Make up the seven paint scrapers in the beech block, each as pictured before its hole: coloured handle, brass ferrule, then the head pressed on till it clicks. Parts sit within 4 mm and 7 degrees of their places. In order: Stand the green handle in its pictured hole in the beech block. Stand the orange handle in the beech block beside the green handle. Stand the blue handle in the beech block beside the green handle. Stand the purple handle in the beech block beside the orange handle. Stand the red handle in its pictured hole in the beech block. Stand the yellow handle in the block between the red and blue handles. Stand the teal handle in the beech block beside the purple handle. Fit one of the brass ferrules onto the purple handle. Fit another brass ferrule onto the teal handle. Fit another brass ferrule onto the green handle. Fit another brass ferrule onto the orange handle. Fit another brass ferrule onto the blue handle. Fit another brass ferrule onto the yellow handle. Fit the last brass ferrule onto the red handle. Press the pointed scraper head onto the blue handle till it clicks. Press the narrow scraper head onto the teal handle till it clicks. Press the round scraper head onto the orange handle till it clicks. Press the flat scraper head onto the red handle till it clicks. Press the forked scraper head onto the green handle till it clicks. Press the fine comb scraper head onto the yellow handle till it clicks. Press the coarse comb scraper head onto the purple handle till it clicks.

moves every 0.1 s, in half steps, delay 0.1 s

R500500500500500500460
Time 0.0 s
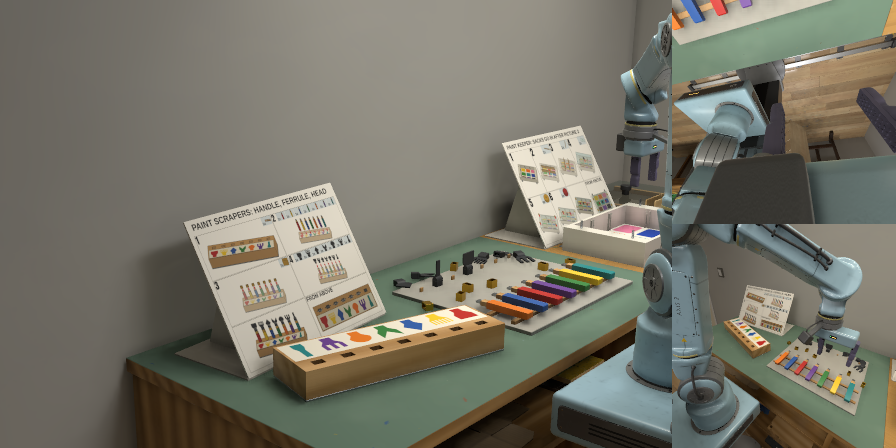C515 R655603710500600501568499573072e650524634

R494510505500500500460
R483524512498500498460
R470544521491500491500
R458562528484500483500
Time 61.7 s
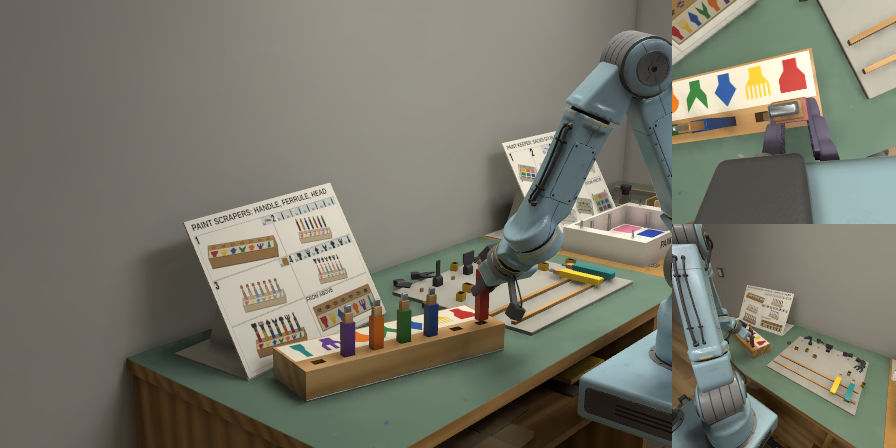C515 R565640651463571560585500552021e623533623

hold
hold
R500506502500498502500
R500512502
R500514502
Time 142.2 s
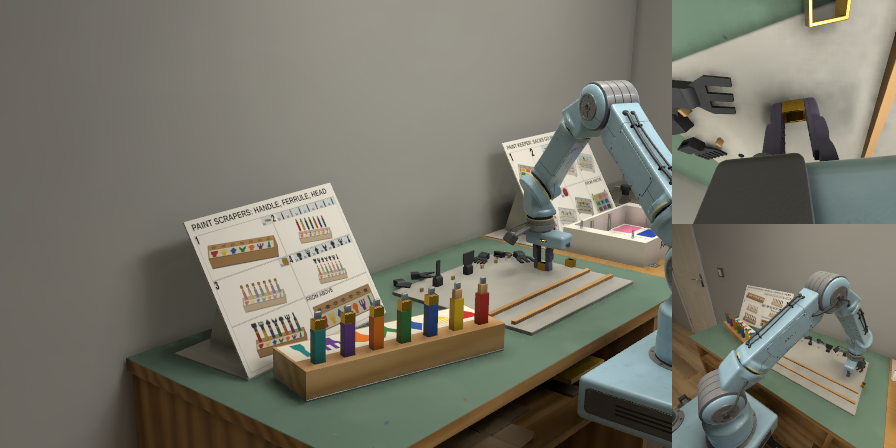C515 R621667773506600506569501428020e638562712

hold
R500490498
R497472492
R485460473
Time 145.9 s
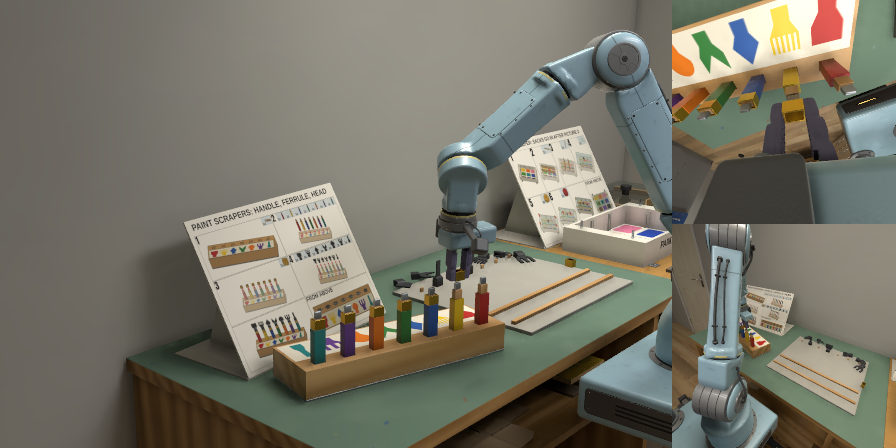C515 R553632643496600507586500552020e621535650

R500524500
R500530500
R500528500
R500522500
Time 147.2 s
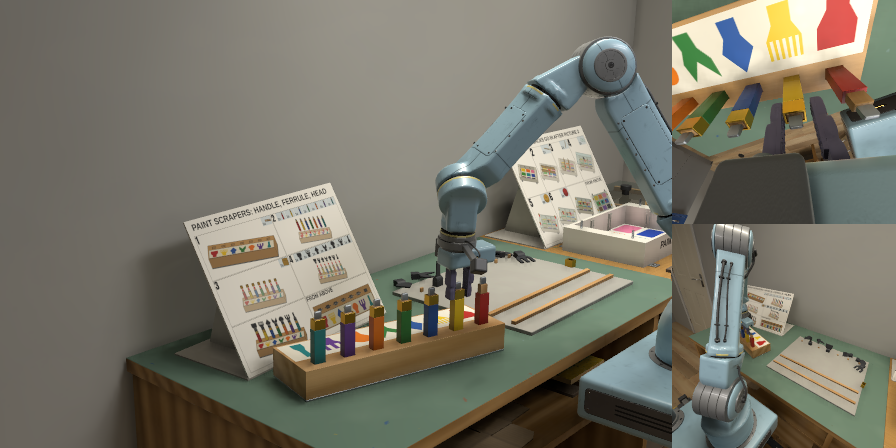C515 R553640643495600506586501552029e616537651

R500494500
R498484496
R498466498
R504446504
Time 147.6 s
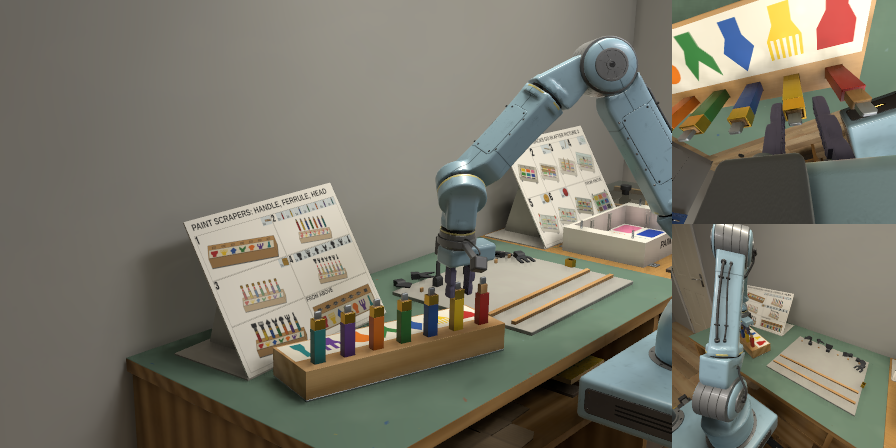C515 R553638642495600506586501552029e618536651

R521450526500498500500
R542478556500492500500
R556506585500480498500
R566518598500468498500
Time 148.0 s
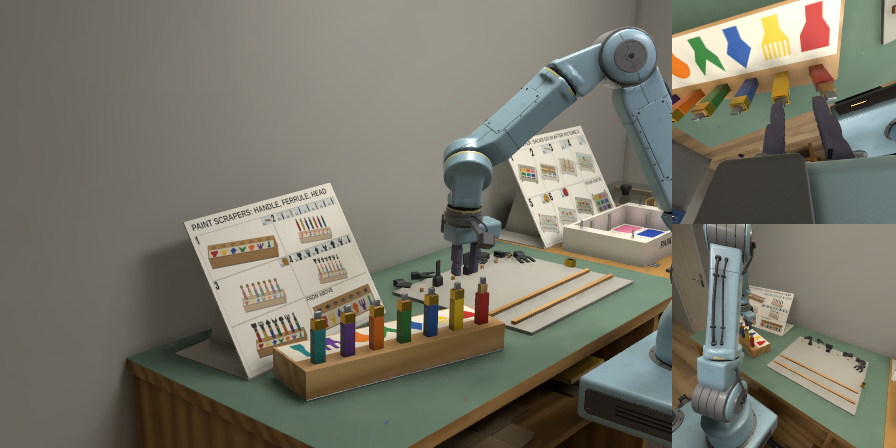C515 R559630651495600506583501555029e628532653

R570522604500460498500
R570522604498458498500e542494544
R570522604498456500500
R570522606500454500500
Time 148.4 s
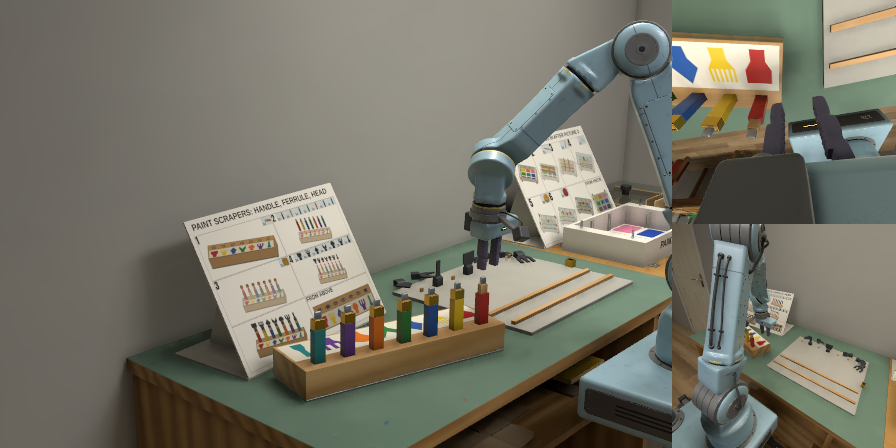C515 R574635673495600504563500578029e638530662

R570522604500454500500
R570524604500456500500
R570522606500456500500
R570522604500454500500
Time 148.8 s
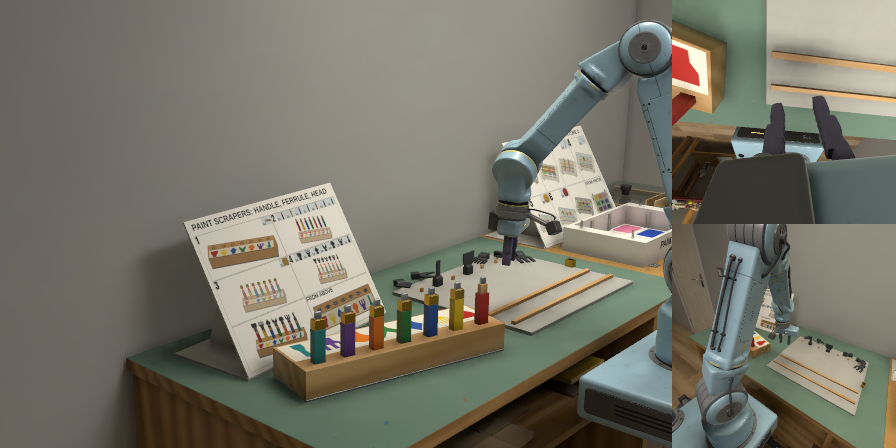C515 R590640696494600501533501594029e646532673

R568522606500454500500
R570522606502454502500
R570522604502456502500e555528569
R568522604500456502500
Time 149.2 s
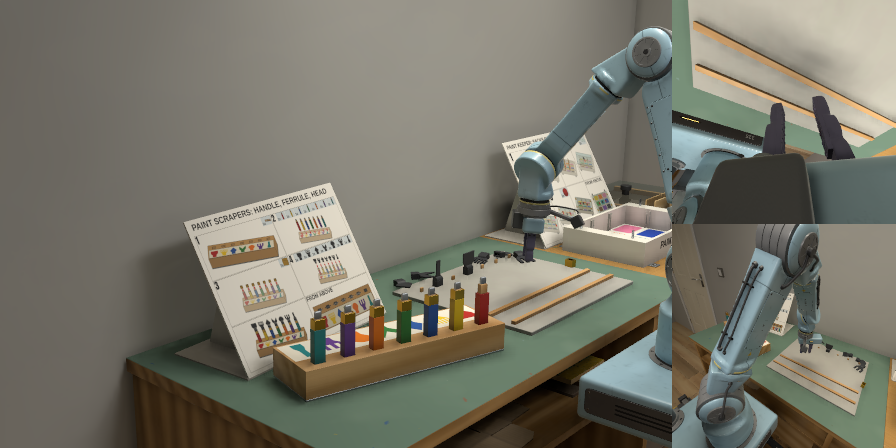C515 R606645719494600500499500600029e656537687

R568524606500456502500
R570524604500456502500
R570522604502454502500
R570522606502454502500
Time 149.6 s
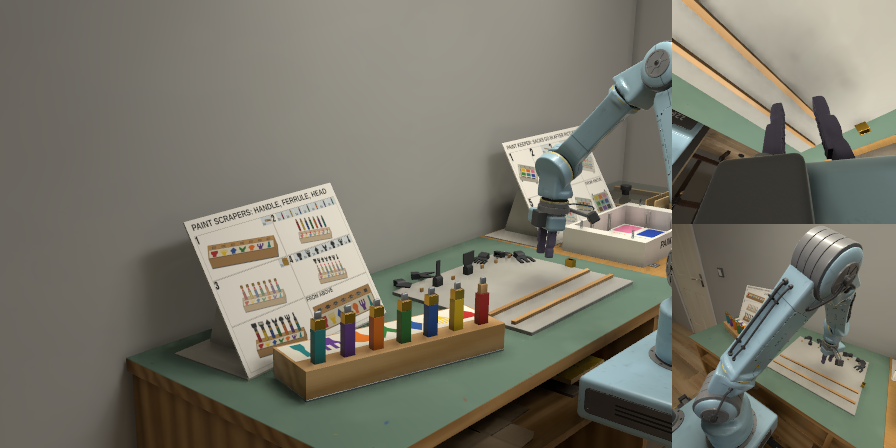C515 R621650742493600497466500594029e669547702

R568522606500456502500
R568524604500460502500
R563524592502470502500
R554524579502482502500
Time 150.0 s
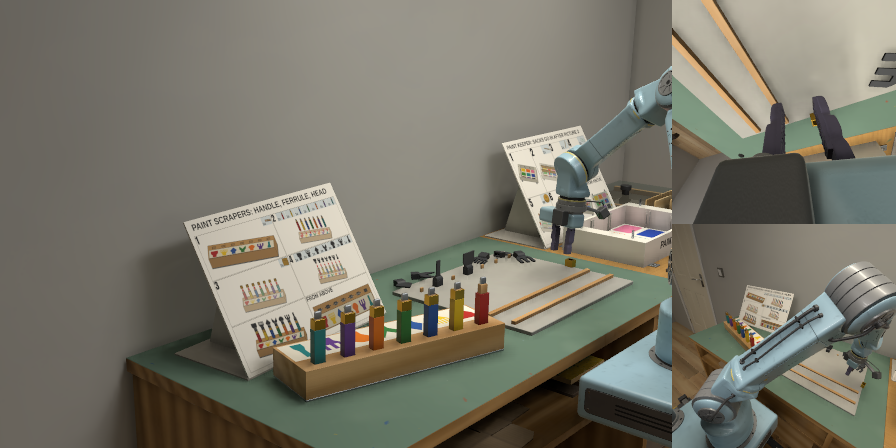C515 R637655765493600495439499579029e680559714

R535526555
R514528525500498500500
R503522508
R500512502
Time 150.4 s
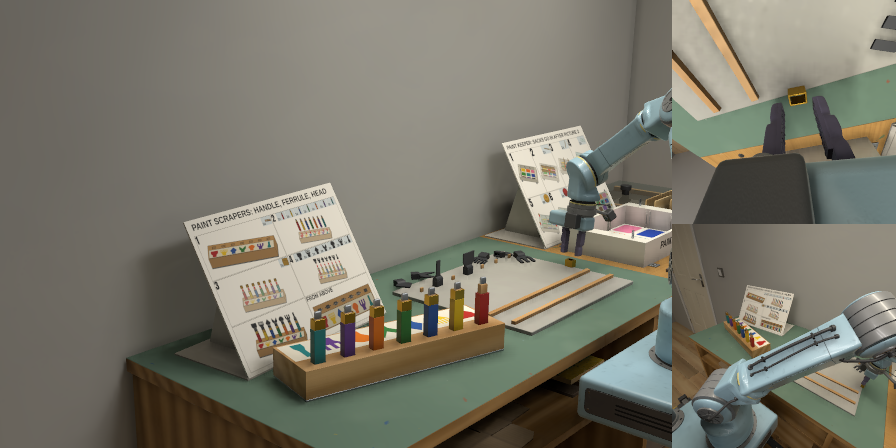C515 R643661774493600495434499575029e682566719

hold
R500500498
hold
hold
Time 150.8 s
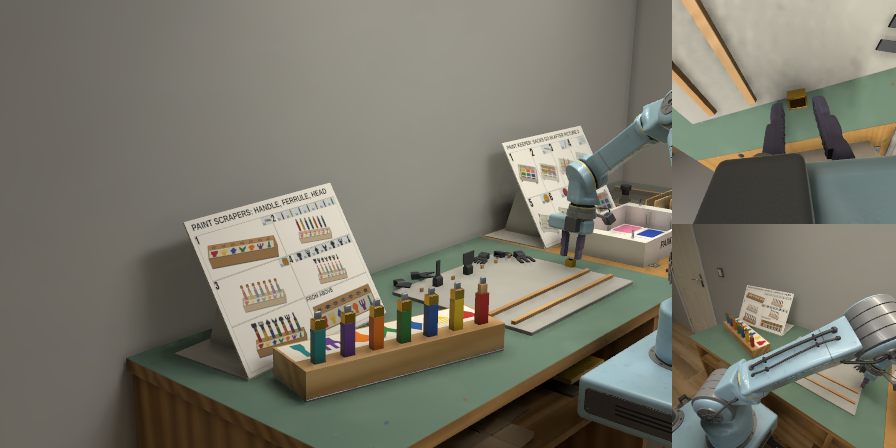C515 R643662774493600495434499575029e682566719

R498510502
R496522504500500498500
R496524504
R498518502
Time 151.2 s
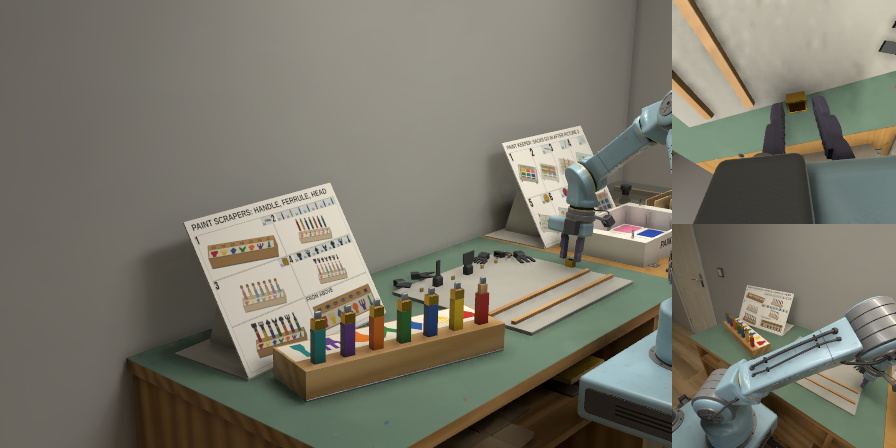C515 R643665775494600495434500575029e681568720

R500510500
R498504500
hold
hold
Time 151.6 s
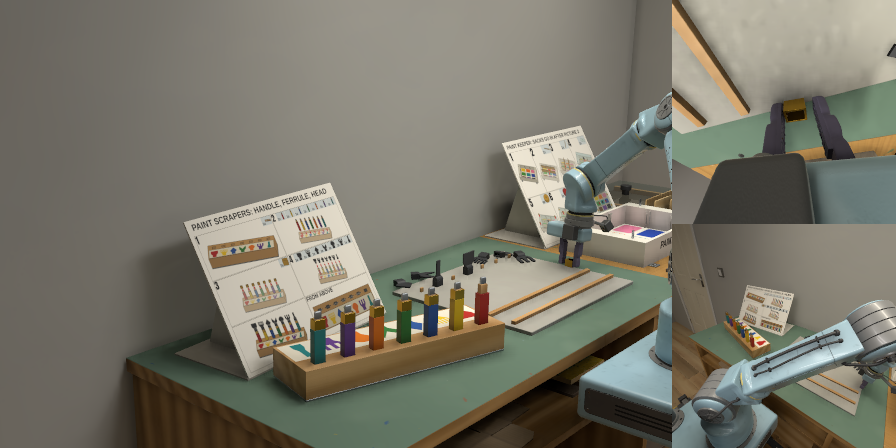C515 R643666775494600495434500575029e681569721

hold
R500500500500502500471
hold
hold
hold
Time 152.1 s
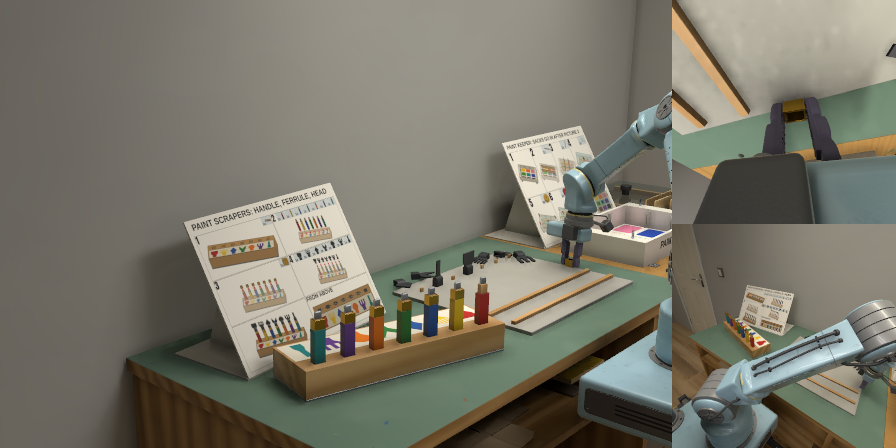C515 R643667775494600495435499576021e681569721

hold
hold
R500488500
R500470498
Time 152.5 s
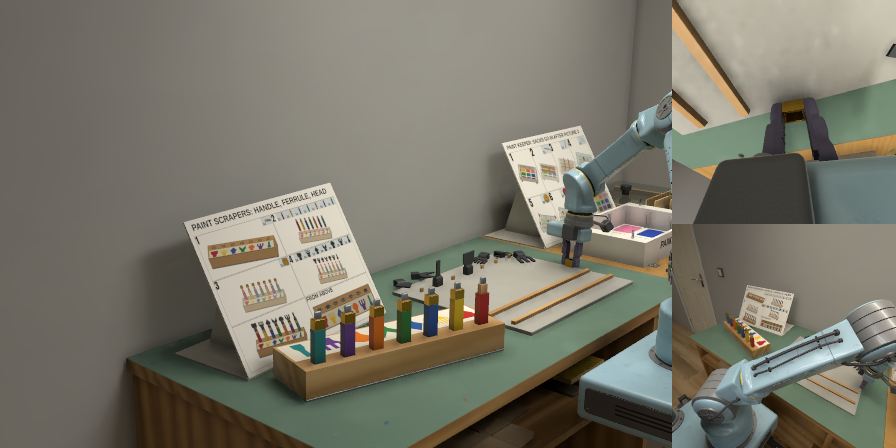C515 R643666775494600495435500576020e681569721

R490456483500498500500
R476454456500496500500
R457458430500488500500e492450461
R445464407500476500500
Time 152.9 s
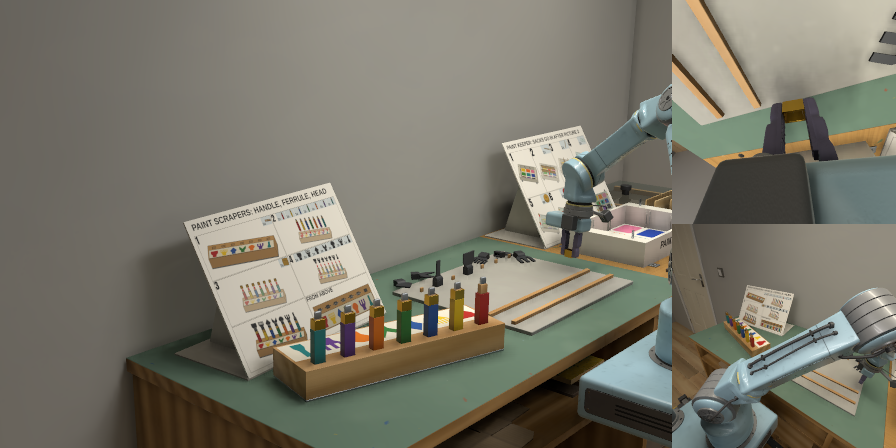C515 R639657769494600496433499574020e679560714

R440470395502466500500
R437470391502462500500
R437470391500460500500
R440472393500460498500
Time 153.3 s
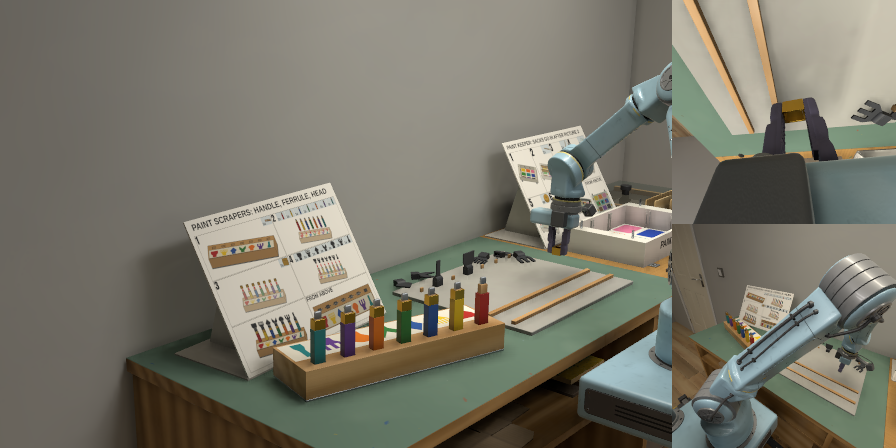C515 R625650746495600496416498554020e674548703

R440472393500460498500
R435470392498458500500
R435470390498458500500e473472464
R437470389500460500500e471476465
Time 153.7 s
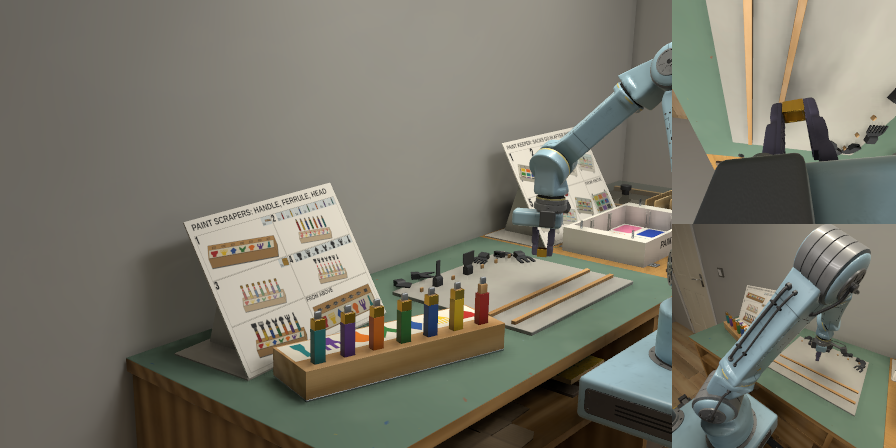C515 R611644722498600495403499526020e667541694

R437470391500460500500
R438470393498460500500
R435470392498458500500
R435472392498460500500
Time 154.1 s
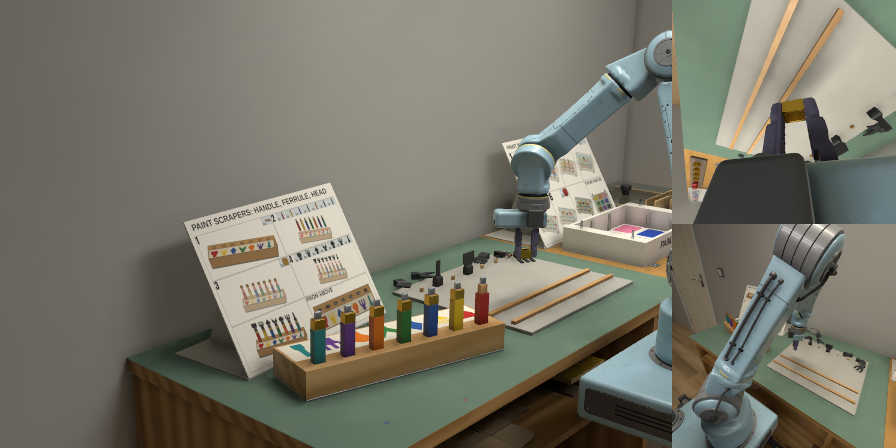C515 R597638698500600494400500495020e659536686

R437472391498460500500
R438470393496460500500
R435470392496460500500
R436472394498464500500
